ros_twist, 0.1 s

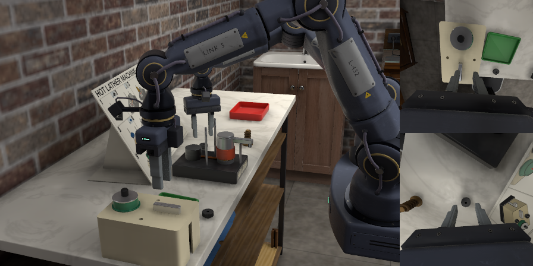R 599 -174 56, -1 0 -100, 84 55 0, 41. L 491 376 159, 0 0 -100, -1 -100 0, 30. Base. Camera 132 1123 555, 32 -88 -34, -94 -34 -3

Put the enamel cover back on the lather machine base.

right_twist: {linear: {x: 0.000, y: 0.000, z: 0.000}, angular: {x: 0.00, y: 0.00, z: 0.00}}
right_gripper: {position: 0.041}
left_twist: {linear: {x: -0.001, y: 0.018, z: -0.002}, angular: {x: 0.00, y: 0.00, z: 0.00}}
left_gripper: {position: 0.030}
cmd_vel: {linear: {x: 0.000, y: 0.000}, angular: {z: 0.00}}
